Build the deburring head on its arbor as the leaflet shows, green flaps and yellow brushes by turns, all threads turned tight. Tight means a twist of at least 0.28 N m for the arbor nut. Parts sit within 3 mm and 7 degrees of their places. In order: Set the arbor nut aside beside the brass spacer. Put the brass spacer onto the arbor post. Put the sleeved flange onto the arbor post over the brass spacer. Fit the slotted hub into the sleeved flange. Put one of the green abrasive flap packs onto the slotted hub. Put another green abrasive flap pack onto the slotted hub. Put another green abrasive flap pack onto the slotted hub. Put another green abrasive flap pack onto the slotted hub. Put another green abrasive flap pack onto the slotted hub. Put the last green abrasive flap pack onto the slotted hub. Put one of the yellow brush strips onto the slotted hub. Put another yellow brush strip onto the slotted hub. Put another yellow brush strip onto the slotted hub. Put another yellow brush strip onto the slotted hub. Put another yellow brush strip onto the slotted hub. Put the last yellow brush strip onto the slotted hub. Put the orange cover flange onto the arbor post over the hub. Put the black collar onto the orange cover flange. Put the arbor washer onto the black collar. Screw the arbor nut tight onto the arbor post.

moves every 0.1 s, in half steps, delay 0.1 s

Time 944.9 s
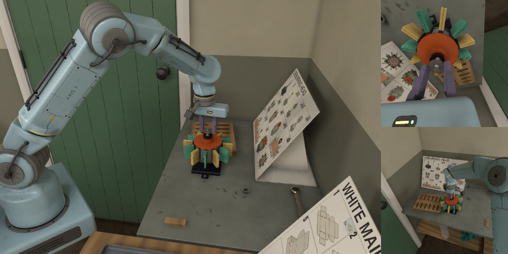C529 R513619460500600502405499531031e458529412

R500518500
R500510500
R500504500
hold
hold
R500502500500500500510
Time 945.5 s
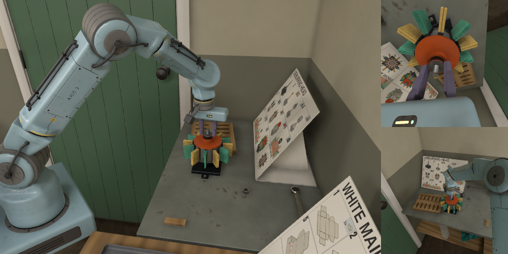C529 R513622460500600502405500531031e459530412

R500502500500500500509
hold
hold
R498500499
R494498501
R494494501
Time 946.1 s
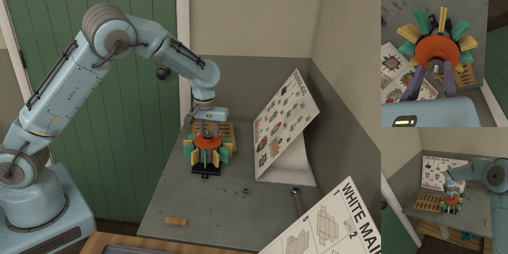C529 R512622460500600502405500531040e459530412

R496488502
R500472500
R501452498500498500500
R509452489500492500500
R521470476500482500500
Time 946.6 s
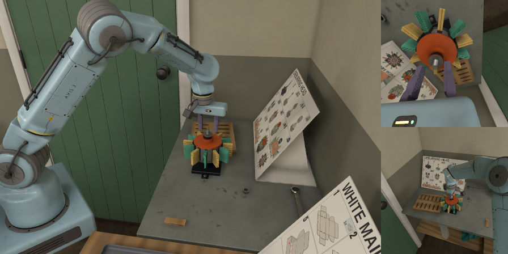C529 R512615460500600502405500530040e456527412

R534498458500470500497
R545528444500460500500
R554548433499454502500
R558556428500450500500
R558556428500448500500
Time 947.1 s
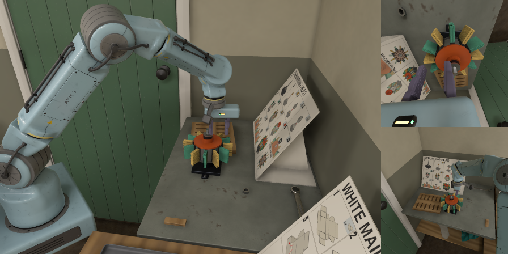C529 R522617447500600502400500501037e461531404

R556556427498448499500
R556558430498450499496e543552450
R555556431500452500500
R549562439500458500500
R533566457501468498500
